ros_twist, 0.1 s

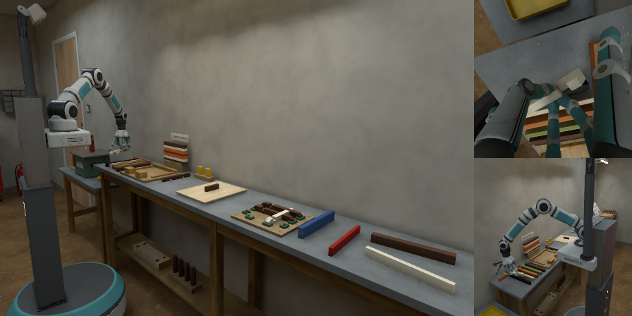R 499 425 108, 1 -1 -100, 44 -90 1, 10, tips 0 -13 145, 98 -32 141, 7 11 145, -7 11 145, -96 -31 142. Base. Camera -216 -1829 484, 62 76 -19, 78 -63 1

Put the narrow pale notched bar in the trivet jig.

twist: {linear: {x: 0.001, y: -0.007, z: 0.003}, angular: {x: 0.00, y: 0.00, z: 0.00}}
gripper: {position: 0.000}
thumb: {thumb_x: 0.000, thumb_y: 0.000, thumb_z: 0.000}
index: {index_x: 0.000, index_y: 0.000, index_z: 0.000}
middle: {middle_x: 0.000, middle_y: 0.000, middle_z: 0.000}
ring: {ring_x: 0.000, ring_y: 0.000, ring_z: 0.000}
little: {little_x: 0.000, little_y: 0.000, little_z: 0.000}
cmd_vel: {linear: {x: 0.014, y: -0.127}, angular: {z: 0.00}}
